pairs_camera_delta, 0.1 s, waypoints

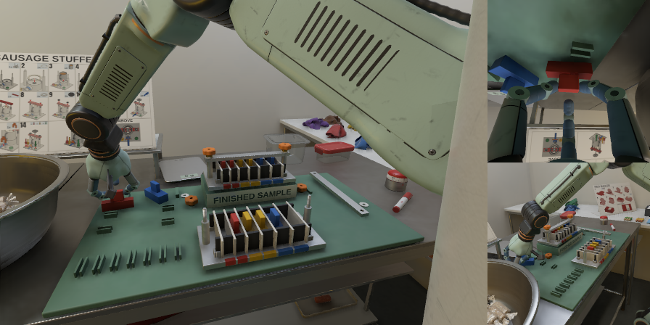R -339 68 649, -24 62 75, -96 -27 -8, 32, tips 0 -26 146, 21 13 146, -18 11 145. Base. Camera 1225, 2 -94 -35

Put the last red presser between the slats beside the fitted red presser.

position x=+0 y=+0 z=+0 grip=-16 thumb thumb_x=+0 thumb_y=+5 thumb_z=-2 index index_x=-5 index_y=-5 index_z=-2 middle middle_x=+3 middle_y=-2 middle_z=-1 | base forward=+1 left=+1 turn_left=+0.0
